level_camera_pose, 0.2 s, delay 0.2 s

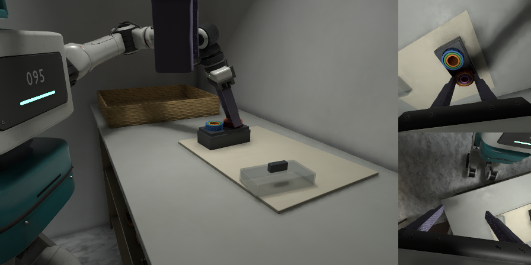R -15 10 263, 0 100 0, 2 0 100, 128. L 103 236 837, 34 94 7, -20 0 98, 57. Base. Camera 1094, 0 31 95, 100 1 0
R496502316500600500502500600128 L526559459534594507480500598057 B500500500

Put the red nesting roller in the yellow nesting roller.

L526559459534594507481500598068
